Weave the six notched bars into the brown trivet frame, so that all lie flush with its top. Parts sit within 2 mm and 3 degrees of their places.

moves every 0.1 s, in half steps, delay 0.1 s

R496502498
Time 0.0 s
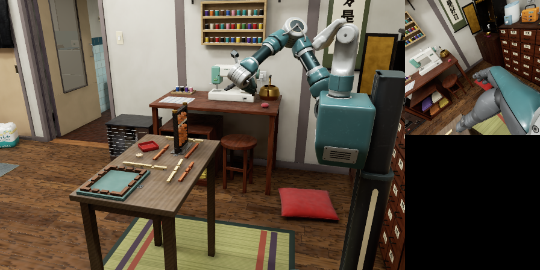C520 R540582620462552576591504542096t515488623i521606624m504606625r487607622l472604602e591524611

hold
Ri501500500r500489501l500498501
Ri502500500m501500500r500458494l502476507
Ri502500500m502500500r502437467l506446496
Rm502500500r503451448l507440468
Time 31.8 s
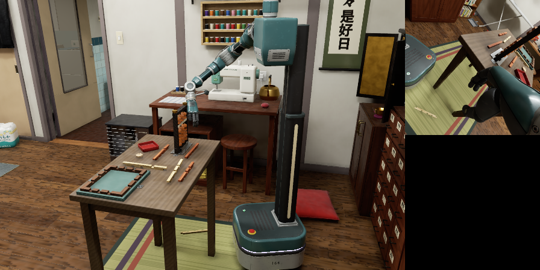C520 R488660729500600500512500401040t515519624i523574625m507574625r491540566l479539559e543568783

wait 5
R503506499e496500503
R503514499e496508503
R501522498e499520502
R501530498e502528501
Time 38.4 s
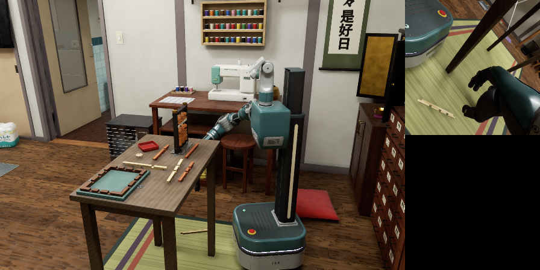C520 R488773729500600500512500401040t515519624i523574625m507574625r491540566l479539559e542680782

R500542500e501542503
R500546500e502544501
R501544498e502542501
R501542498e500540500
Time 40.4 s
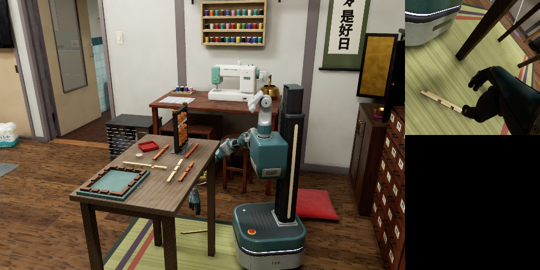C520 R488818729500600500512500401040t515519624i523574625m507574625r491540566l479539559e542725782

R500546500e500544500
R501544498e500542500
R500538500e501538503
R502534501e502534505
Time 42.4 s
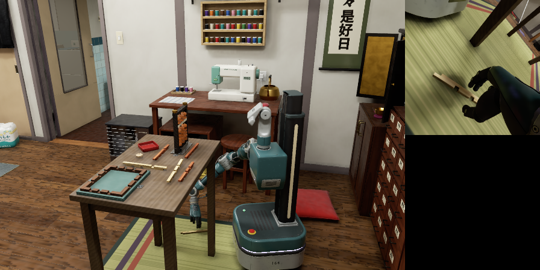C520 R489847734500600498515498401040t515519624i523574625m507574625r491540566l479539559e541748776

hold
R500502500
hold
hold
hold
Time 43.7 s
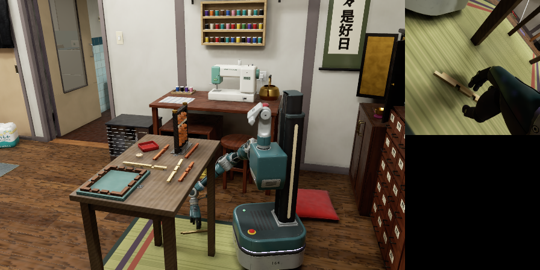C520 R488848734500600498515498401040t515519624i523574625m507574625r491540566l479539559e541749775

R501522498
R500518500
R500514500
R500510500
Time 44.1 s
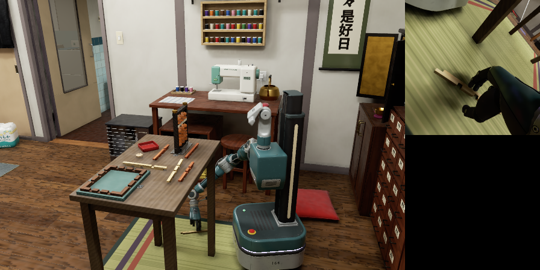C520 R488852734500600498515498401040t515519624i523574625m507574625r491540566l479539559e540751772

hold
hold
R501506498
R502506496
R503506495i500500501
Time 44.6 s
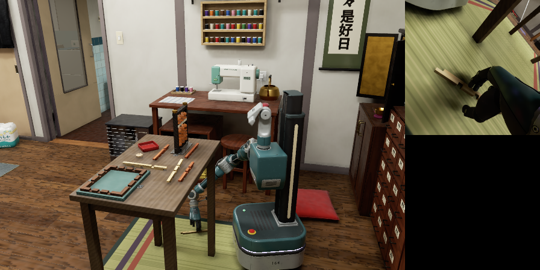C520 R488852734500600498515498401040t515519624i524574625m507574625r491540566l479539559e540751772

R501508494
R501508494m499501501
R503510495
R502510496
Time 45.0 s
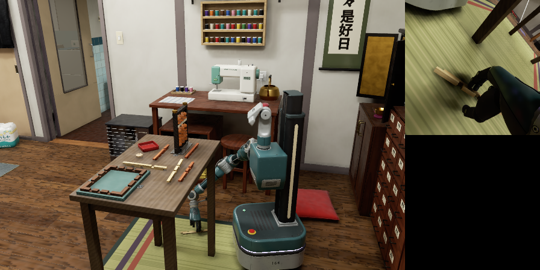C520 R488852732500600497515497401041t515519624i524574626m506575625r491540566l479539559e540752771

R502510496
R501508498m500498500
R502504496
R500502496
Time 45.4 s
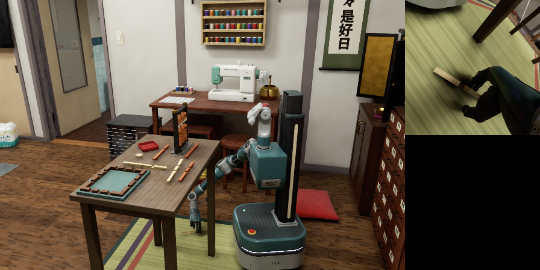C520 R489854731500600498515498401040t515519624i524574626m506574626r491540566l479539559e540752770

R502500492
R501498489
R500496491
R500486496
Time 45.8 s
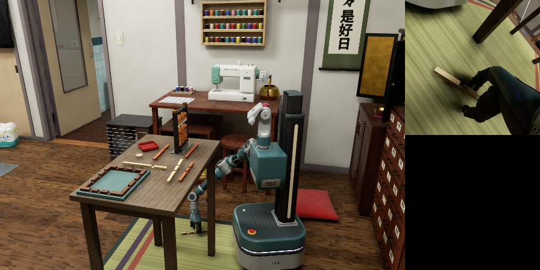C520 R489854730500600498515498401040t515519624i524574626m506574626r491540566l479539559e540752770

R501476498e499480520
R501470498
R501470494
R501474489
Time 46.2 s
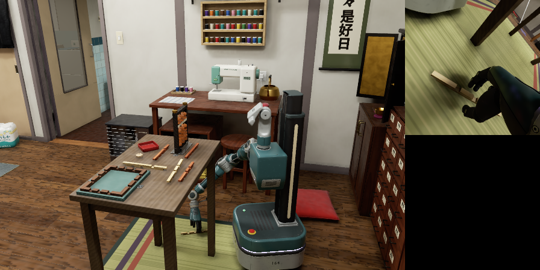C520 R489849729500600498515498401040t515519624i524574626m506574626r491540566l479539559e541748774

R502480487
R501488489
hold
hold
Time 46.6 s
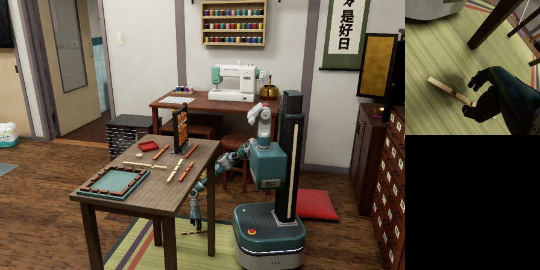C520 R489845727499600498515498401040t515519624i524574626m506574626r491540566l479539559e541747776

hold
R500506500t500505500i500493499m500494499
R500510500
R498516499500498500500i500494500m500495500
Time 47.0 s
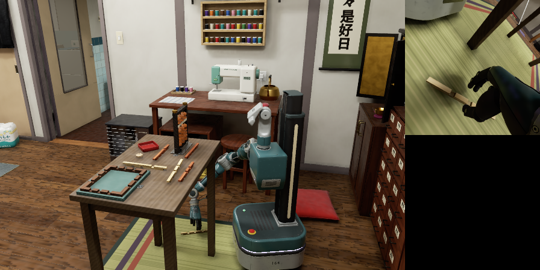C520 R489846727500600498515498401032t515523624i524569625m506570625r491540566l479539559e541748775

R496520498500496500500t500504500i500497500m500496500
R496524498500496500500t500504500
R498524499t500501500m501500500
R498524499t500504499i500497499m500498499r499500499l500500499
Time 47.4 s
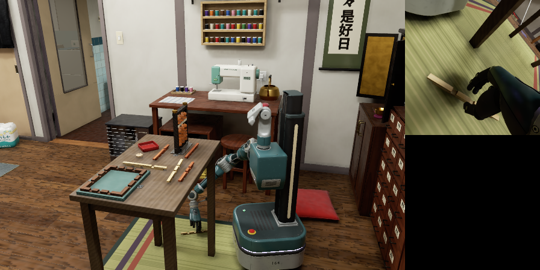C520 R489850727500600498517498401025t515526624i524566625m506566625r491540566l479539559e539751772

R500522500t500501500i500498500m500498500r499500500l500500501
R500518500t500504500i500496500m500496500
R499514502m500497501r500500501l500500501
Rt500504500i500496500m500496500
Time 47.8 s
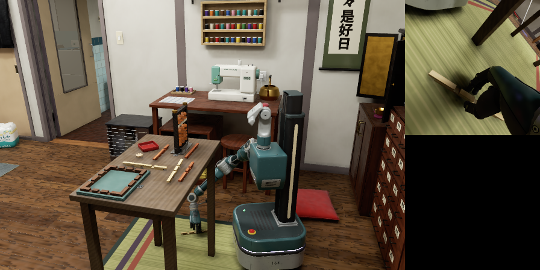C520 R489854727500600498517498401018t515530624i524562625m506563625r490540566l479539560e539753769

Rt500504500i500496500m500496500
Ri500496500m500495500
Rt500504500i500496500m500496500
R500496500t500502500i500496500m500495500
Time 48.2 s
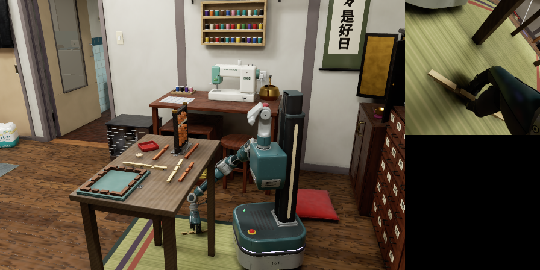C520 R488854727500600498517498401010t515533624i524558625m506558625r490540566l479539560e539753769

R500486500t500501500i499500500m500499500
R500468500t500506498i499499499m500498498r500501498l500500498
R500454500t501510497i499497499m500497498r500500497l501500497
R500452500r500500497e502466532
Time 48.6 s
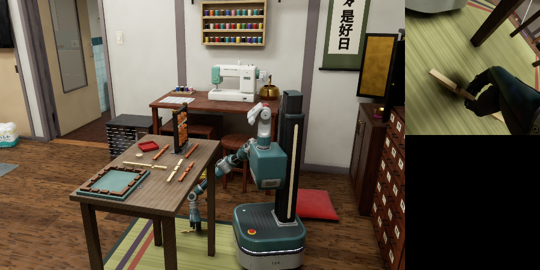C520 R489848727500600498517498401009t515534624i523558625m506557625r490540565l479539558e540750773

R500462500t500508498i500495499m500496499r500500497l501501497
R500478500m499495498r500500497
Rr500500497l500500498
R500500500r500500497l500500498
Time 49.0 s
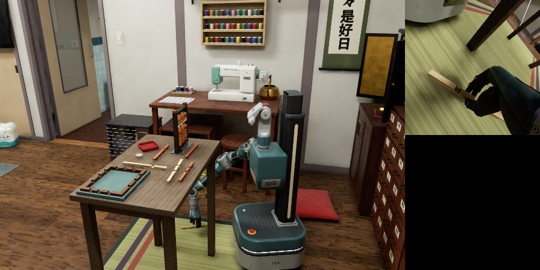C520 R489843727500600498517498401008t515534624i524557626m506557625r490540561l479540555e540746776

hold
Rm500496498r500501497l500501498
R500498500
R500490500e499488502
R500482500r500501499l500501498e499478502
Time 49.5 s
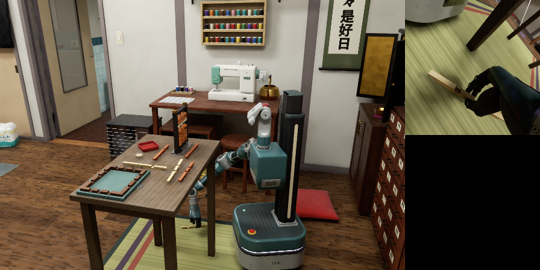C520 R489843727500600498517498401008t515534624i524557626m506557625r490541558l478541553e540745776

R500474500e498472499
R500468500e500466500
R500460500i499496498r499501499e500460500
R500452500e501454503
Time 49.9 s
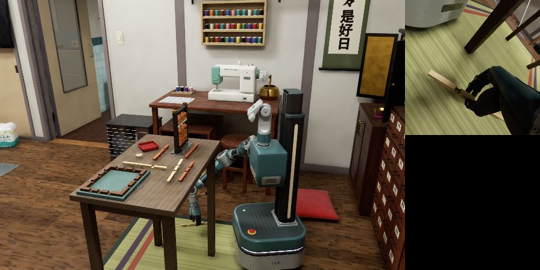C520 R489836727500600498517498401008t515534624i524557626m506557625r490542557l478542551e540738776

R500446500e502450505
R501446498e502450505
R501454498e499452502
R500456500e500454500
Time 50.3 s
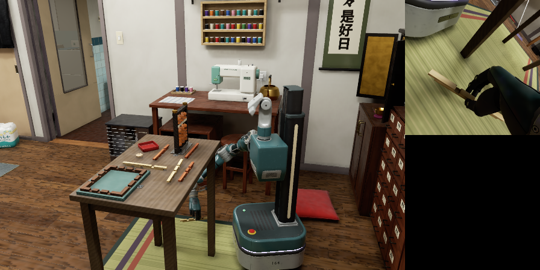C520 R488825727500600498517498401008t515534624i524557625m506557625r489542556l478542551e540728777

R500458500e498454499
R501456498e500454500
R501456498e500454500
R500454500e500454500
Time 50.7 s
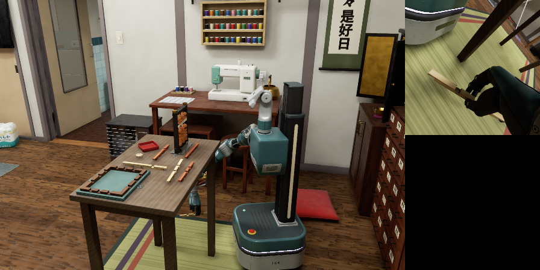C520 R489816727500600498517498401008t515534624i524557625m506557625r489542556l478542551e540719777

R500454500e500452500
R500454500e500452500
R501454498e499452502
R500456500e499454502
